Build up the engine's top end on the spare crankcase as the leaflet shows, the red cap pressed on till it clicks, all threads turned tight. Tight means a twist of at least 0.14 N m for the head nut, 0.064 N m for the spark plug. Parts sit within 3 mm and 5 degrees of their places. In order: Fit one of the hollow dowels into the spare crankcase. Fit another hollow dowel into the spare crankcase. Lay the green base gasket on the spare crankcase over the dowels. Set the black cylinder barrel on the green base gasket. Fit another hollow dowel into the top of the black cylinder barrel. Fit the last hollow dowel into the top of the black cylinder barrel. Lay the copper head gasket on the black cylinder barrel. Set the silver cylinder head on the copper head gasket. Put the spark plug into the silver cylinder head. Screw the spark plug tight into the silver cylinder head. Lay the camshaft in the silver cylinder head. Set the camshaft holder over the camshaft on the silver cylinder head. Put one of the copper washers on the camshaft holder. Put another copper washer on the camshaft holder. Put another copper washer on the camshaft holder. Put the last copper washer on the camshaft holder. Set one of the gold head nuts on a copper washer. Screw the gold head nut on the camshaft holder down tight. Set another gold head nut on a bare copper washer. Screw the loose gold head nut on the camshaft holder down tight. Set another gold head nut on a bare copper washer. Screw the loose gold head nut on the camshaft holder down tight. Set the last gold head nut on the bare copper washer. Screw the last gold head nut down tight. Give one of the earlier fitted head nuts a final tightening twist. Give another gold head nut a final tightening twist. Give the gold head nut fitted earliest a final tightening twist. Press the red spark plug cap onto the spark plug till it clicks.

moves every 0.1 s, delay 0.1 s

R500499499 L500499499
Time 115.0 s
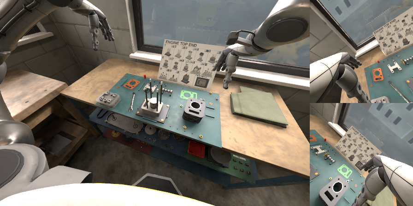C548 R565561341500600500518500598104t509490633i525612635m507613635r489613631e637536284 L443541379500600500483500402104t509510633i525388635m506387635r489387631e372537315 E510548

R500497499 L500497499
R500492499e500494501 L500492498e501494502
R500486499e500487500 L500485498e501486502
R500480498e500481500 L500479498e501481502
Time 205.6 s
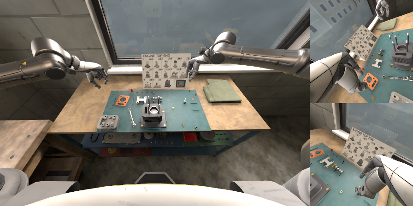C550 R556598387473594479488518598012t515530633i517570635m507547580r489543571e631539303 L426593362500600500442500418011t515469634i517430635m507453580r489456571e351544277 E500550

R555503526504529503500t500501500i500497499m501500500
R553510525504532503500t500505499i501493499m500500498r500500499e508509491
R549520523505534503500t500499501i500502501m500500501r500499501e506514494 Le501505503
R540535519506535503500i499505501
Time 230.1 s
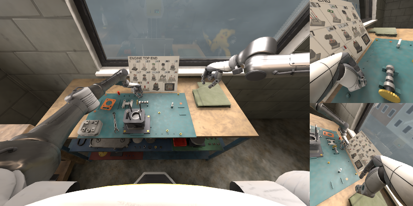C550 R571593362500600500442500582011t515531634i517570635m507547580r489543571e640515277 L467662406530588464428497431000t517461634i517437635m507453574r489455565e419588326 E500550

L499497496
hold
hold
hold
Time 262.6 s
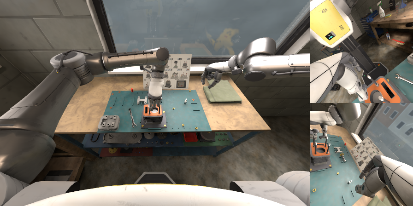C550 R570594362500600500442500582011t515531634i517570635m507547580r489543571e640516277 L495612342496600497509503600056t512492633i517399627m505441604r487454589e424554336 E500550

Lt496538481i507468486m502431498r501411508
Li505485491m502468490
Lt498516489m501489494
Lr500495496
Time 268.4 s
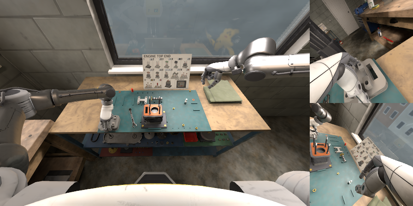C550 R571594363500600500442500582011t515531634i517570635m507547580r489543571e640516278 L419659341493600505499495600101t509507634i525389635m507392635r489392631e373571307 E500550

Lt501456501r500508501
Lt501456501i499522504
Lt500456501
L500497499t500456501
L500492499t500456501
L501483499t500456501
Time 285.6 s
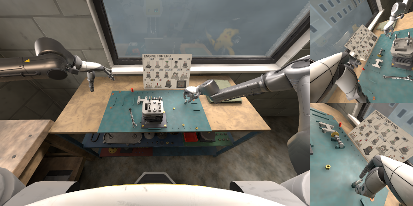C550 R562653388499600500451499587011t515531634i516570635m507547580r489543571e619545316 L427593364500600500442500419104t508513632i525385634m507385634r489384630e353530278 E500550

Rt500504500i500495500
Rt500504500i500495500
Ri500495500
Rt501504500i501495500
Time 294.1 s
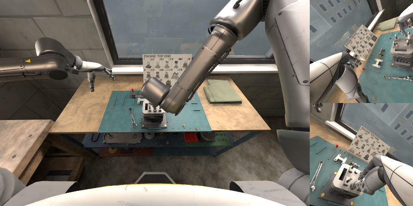C550 R499612342499600500517500598001t516537634i518562636m507548568r489547560e559500326 L428594364500600500442500419104t508513632i525385634m507385634r489384630e354530278 E500550

Rt500499500i500501500
Rt500497500i500503500
Rt499496500i499504500
Rt499497500m500500501r500500501
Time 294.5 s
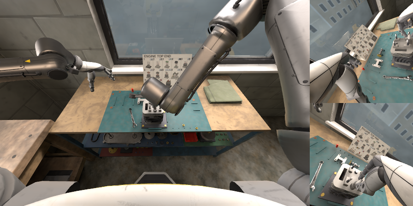C550 R499612342500600500517500598005t516535634i518564636m507548568r489547560e559500326 L428594364500600500442500419104t508513632i525385634m507385634r489384630e354531278 E500550

Rt500499500i499503500m500501504r500498505
R501500499500496500500m500499505r500497507
R501500499500476500500m500499508r500497507
R501499499499455500500m500499505r500499506e549508499
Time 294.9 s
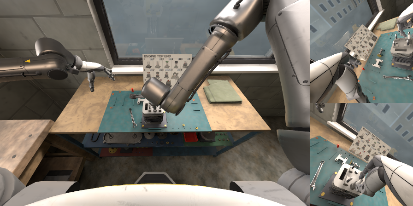C550 R499612342500600500503500600007t516534634i517567636m507547573r489544567e563501327 L428594364500600500442500419104t508513632i525385634m507385634r489384630e354531278 E500550

R503499500500444500500m500501504e560510496
R504499499500441501500m500500502e558509492
R503499499500440501500m500500502r500500501e548509491
R501499499499440501500m500500502
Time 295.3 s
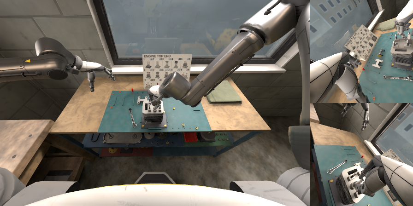C550 R499612342501600500428501569007t516534634i517567636m507547578r489544571e583503324 L428594364500600500442500419104t508513632i525385634m507385634r489384630e353530278 E500550

R500499499499440501500m500500502
R501499499499440501500
R502499500499440501500m500499501e489510509
R502499500499441501500
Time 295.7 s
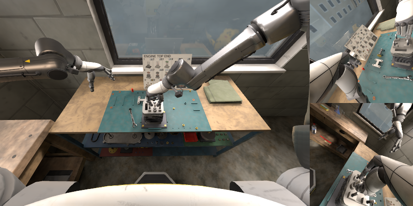C550 R499612342500600501401501488007t516534634i517567636m507547580r489544571e585505324 L428594364500600500442500419104t508513632i525385634m507385634r489384630e354531278 E500550

R503500499499441500500
R502500499499440500500t500502500i500498500
R500499498499440499500t501505500i500495500
R500499498499448499500i500495500e459521514
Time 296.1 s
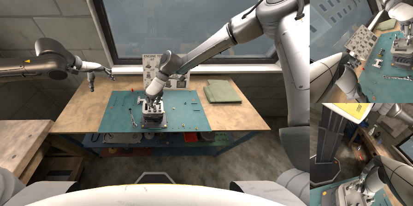C550 R499612342499600501445500416004t516535634i517565636m507547580r489544571e571511330 L428594364500600500442500419104t508513632i525385634m507385634r489384630e354530278 E500550

R500499499499489499500t501505500i501495500
R502500499499533499500t500504499i500496499
R504499499500555499500t500508497i501493497m500500498r500500498
R504498498500560500500t501510496i502490496m500500496r500500497
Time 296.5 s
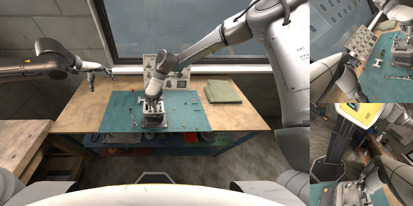C550 R499612342501600500427501431000t517539634i517562636m507547580r489544571e577512329 L428594364500600500442500419104t508513632i525385634m507385634r489384630e354530278 E500550

R502498498500560501500t501509497i502490496r500500497
R501498499500560501500t500508497i502489496m500500497r500500497
R500498499501560501500t500508497m500500497r500500497
R501498499501560501500t500509497m500500497r500500497
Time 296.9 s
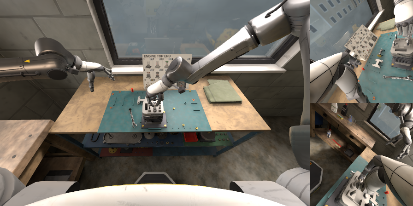C550 R499612342501600499401501512000t517539634i518560635m507547575r489544566e587505323 L427594364500600500442500419104t508513632i525385634m507385634r489384630e353530278 E500550

R502498499501560501500t501510497i501492497m500500497r500501497e493493499
R502499498501560500500t501511497m500500497r500501497
R502499498501560499500e461494508
R501498498501560499500t500510497i501491497m500500497r500501497e446490508
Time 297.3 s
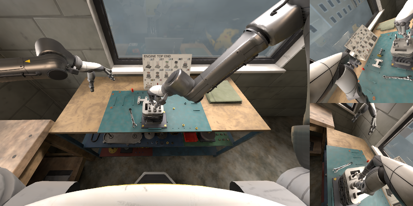C550 R499612342500600498446501584000t517539634i518561635m507547572r489545563e579502324 L427594364500600500442500419104t508513632i525385634m507385634r489384630e353531278 E500550

R501498498501560499500
R501499498502552499500t500507498i501493498
R501499498502511498500t500503499i500498499m500500501r500500501
R501498499501468499500t500499500i500501500r500499502
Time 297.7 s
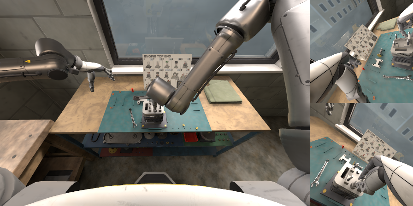C550 R500612342500600499501501600000t517539634i517561635m507547570r489545561e564501326 L428594364500600500442500419104t508513632i525385634m507385634r489384630e355531278 E500550

R503499499500446500500e556510496
R504499499500441500500t500499500i500501500
R502499499500440501500i500501500e546508491
R500499499500440501500t500498500i500502500
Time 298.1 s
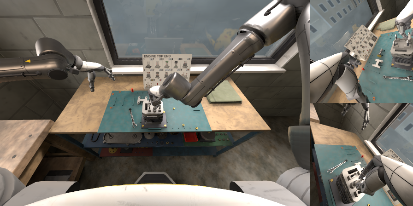C550 R499612342501600500428501569001t516538634i517564635m507547571r489545563e583504324 L428594364500600500442500419104t508513632i525385634m507385634r489384630e353531278 E500550

R500499499500440501500
R501499500499440501500
R502499500499440501500t500499500m500500502r500500503
R502499500498441501500t500499500i500502500m500498504r500499505e477514514
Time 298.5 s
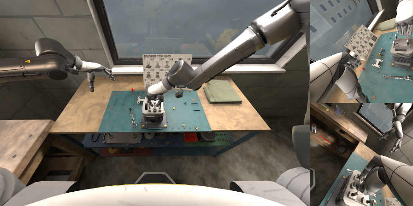C550 R499612342500600502401501488004t516536634i517565635m507547571r489544563e585505324 L427594364500600500442500419104t508513632i525385634m507385634r489384630e354531278 E500550

R501499499498441500500t500498500m500498505r500499506
R501499499499445499500i499502500m500498504r500499505
R500499499499464499500i499501500m499500502
Rm499500502r500500502
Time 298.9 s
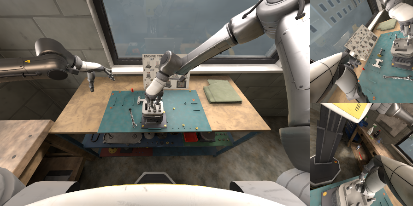C550 R499612342500600501434500425005t516534634i517567635m507545576r489543570e574510329 L428594364500600500442500419104t508513632i525385634m507385634r489384630e354530278 E500550

hold
Rm500501502r500500501
R502499499500500500500
hold
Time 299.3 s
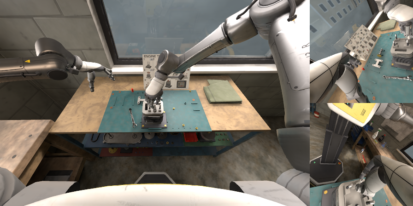C550 R499612342500600500435500424006t516534634i517567635m507546578r489543571e572510330 L428594364500600500442500419104t508513632i525385634m507385634r489384630e354531278 E500550

R500500499500493500500m500501502
R500499498500482500500
R500499498500474500500t500502500i500497500
R500499499500471500500t500503500i500496500
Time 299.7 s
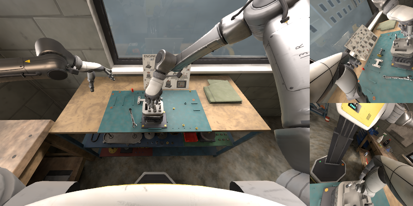C550 R499612342500600500454500411006t516534634i517567635m507546580r489543571e568512331 L428594364500600500442500419104t508513632i525385634m507385634r489384630e354530278 E500550

R500499499500490500500i500496500e494512505
R500499499500525499500t500503500i500495500
R503499499500550500500t500503500i500497500
R504499498500558501500t500503501
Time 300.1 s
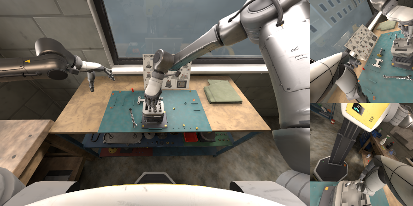C550 R499612342501600500435501424001t516538634i517563636m507547580r489543571e575512330 L428594364500600500442500419104t508513632i525385634m507385634r489384630e354530278 E500550

R503499498500559501500t500499500i501497499
R501499499500560501500t500504499i501493498m500500499r500500499
R500498499501561501500t501508497i502489496m500500496r500500497
R501498500501560501500t501510497i502489496
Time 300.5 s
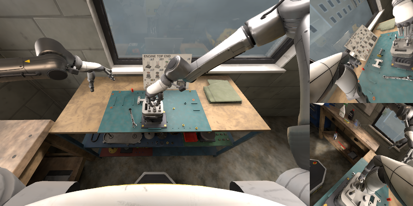C550 R499612342501600499400501501000t516538634i517561635m507547579r489543570e587506324 L427594364500600500442500419104t508513632i525385634m507385634r489384630e354530278 E500550

R502499499501560500500t501511496i502489496m500500496r500500497
R502498498501560500500t501512496i501490497m500500497r500500497
R502498498501560500500t501512496m500500497r500500497
R502499498501559499500t501511497m500500497r500500497e455493508
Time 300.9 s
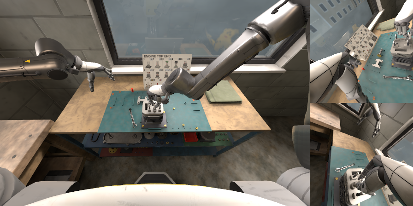C550 R499612342499600498437501578000t517538634i517560635m507547574r489543566e581502324 L427594364500600500442500419104t508513632i525385634m507385634r489384630e354530278 E500550

R501499498501559499500
R501499498502560498500t501511497m500500497r500501497
R502499497502534498500t501506498i501495498m500500499r500500499
R501499498501487498500t500501500i500501500m500500501r500500501
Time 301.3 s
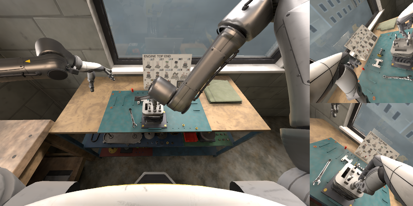C550 R499612342499600500505501600000t517538634i517560636m507547571r489544563e562500326 L428594364500600500442500419104t508513632i525385634m507385634r489384630e354531278 E500550

R502499499500454499500t500499500e547508498
R504499499501442500500i500501500e557511495
R504499499501440501500t500499500e553510492
R502499499500440501500t500499500i500501500e541508492
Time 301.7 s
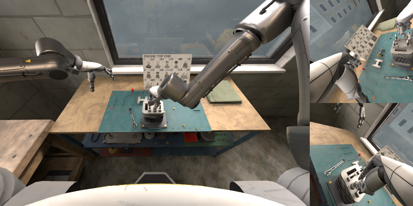C550 R498612342501600501435500576001t516537634i517562636m507547573r489543565e581503324 L428594364500600500442500419104t508513632i525385634m507385634r489384630e353531278 E500550

R501500499499440501500t499496500i499503500
R501499499499440501500t499497499i499503499
R502499500499440501500t500499500i499504500m500500501r500500501
R502499500499441500500m500500502r500500504
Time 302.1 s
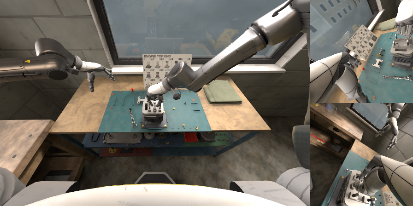C550 R499612342500600501400500499006t516534634i517565635m507547573r489543565e587506324 L428594364500600500442500419104t508513632i525385634m507385634r489384630e354531278 E500550

R502499500499441500500m500500502r500500505
R501499499499440500500i500501500m500500502
R500499499499440500500t500503500i500496500m500500505r500500503
R500499499499441499500t501505500i501495500
